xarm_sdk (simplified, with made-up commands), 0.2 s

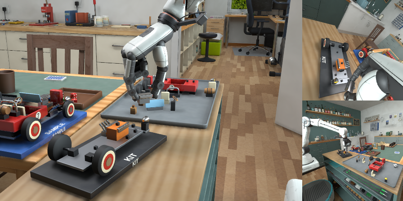R 560 -256 879, -1 -2 -100, 77 64 -2, 19, tips 21 38 176, 22 94 178, 9 64 89, -14 61 79, -31 59 72. Base. Camera 270 585 1137, 29 -91 -30, -95 -31 1
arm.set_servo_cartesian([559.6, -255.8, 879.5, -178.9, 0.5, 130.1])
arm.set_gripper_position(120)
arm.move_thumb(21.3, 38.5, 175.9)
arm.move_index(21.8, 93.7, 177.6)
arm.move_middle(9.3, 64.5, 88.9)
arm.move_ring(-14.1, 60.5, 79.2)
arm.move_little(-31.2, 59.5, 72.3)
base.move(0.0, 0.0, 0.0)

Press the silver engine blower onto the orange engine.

arm.set_servo_cartesian([571.5, -219.2, 878.7, -179.5, -0.5, 144.1])
arm.set_gripper_position(26)
arm.move_thumb(22.7, 57.7, 170.9)
arm.move_index(25.0, 74.6, 172.2)
arm.move_middle(9.3, 64.5, 88.8)
arm.move_ring(-14.6, 60.3, 79.1)
arm.move_little(-30.6, 59.4, 72.4)
base.move(0.0, -0.2, 0.0)
